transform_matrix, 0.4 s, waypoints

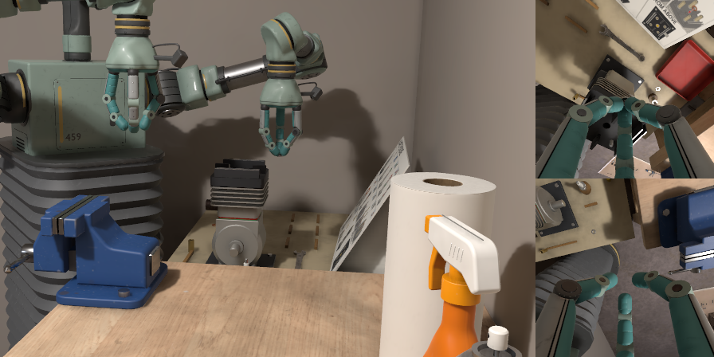R 481 -57 349, 0 0 -100, 11 -99 0, 22, tips 0 -19 146, 16 10 147, -16 10 146. L 439 294 273, 0 1 -100, 91 41 0, 2, tips 0 9 147, 9 -6 147, -7 -4 148. Base. Camera 1546 -519 494, -80 57 -21, 57 82 3
right matrix: 0.994 0.105 0.001 0.481 0.105 -0.994 0.000 -0.057 0.001 0.001 -1.000 0.349; gripper: 0.022; thumb: 0.000 -0.019 0.146; index: 0.016 0.010 0.147; middle: -0.016 0.010 0.146
left matrix: -0.414 0.910 -0.001 0.439 0.910 0.414 0.009 0.294 0.008 0.003 -1.000 0.273; gripper: 0.002; thumb: 0.000 0.009 0.147; index: 0.009 -0.006 0.147; middle: -0.007 -0.004 0.148
base: 0.000 0.000 0.000

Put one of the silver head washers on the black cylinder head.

right matrix: 0.994 0.105 0.001 0.481 0.105 -0.994 0.000 -0.058 0.002 0.000 -1.000 0.349; middle: -0.017 0.010 0.146
left matrix: -0.328 0.945 0.004 0.437 0.945 0.328 0.001 0.223 0.000 0.004 -1.000 0.261; gripper: 0.000; thumb: 0.000 -0.003 0.141; index: -0.003 0.002 0.140; middle: 0.007 0.004 0.139
